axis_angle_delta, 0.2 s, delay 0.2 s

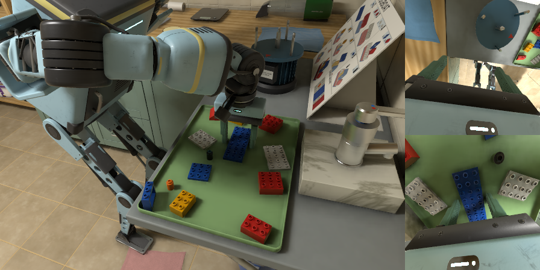R 563 -134 19, 0 0 -100, -100 -9 0, 60. L 483 294 301, 0 0 -100, 0 -100 0, 110. Camera 717 -649 475, -34 69 -63, 91 40 -5

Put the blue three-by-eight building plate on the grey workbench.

right position: 0.0 0.0 0.0; gripper: 2.0
